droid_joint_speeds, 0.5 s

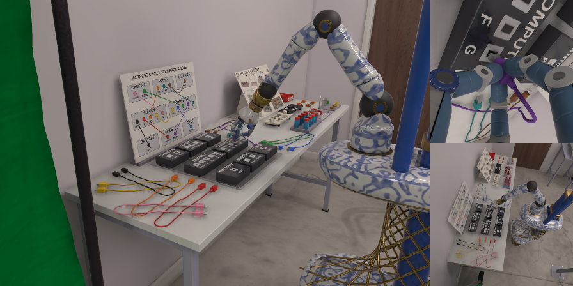R joints -22 30 -16 118 73 3 -63, 591 65 878, 53 1 -85, 85 1 53, 6, tips 0 -7 144, 13 4 146, -12 4 146. Torso joints 509. Base. Camera -103 1365 1375, 49 -80 -34, -85 -53 0

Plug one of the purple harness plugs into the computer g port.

[0.21, 0.01, 0.25, 0.00, 0.01, -0.11, -0.07, 1.00, 0.000, 0.000, 0.000, 0.000, 0.000, 0.000, 0.000, 0.000, 0.000, 0.000, 0.000, 0.000, 0.000]
